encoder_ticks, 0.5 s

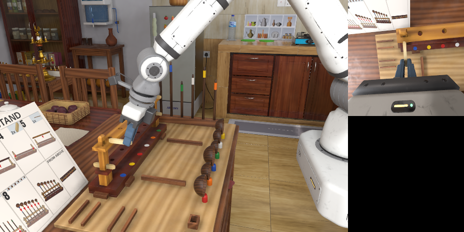R joints -11 32 105 -14 24 28, 651 94 190, 34 -3 -94, -9 -100 0, 7. Torso joints 553. Base. Camera 393 785 542, 17 -92 -36, -98 -18 -1
1921,2410,3242,1889,2326,2369,7,553,0,0,2048

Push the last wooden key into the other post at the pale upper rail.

1932,2442,3207,1910,2322,2342,8,553,0,0,2048
